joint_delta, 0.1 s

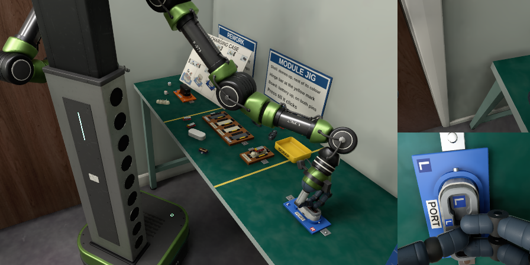R joints 99 38 49 -34 -104 -65, -61 -780 836, 3 -4 -100, 80 -60 5, 0, tips 0 -5 123, 12 6 125, -12 6 126. L joints 1 -59 141 30 -21 81, 304 270 948, 67 47 -58, 58 -82 0, 126, tips 0 75 145, 12 -74 147, -12 -74 147. Torso joints 645. Base. Camera -815 -770 1551, 75 37 -55, 45 -89 1

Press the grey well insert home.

R500512437504537525507t500492506i500506505m500506505 L460499503407515604500 T499 B500500500
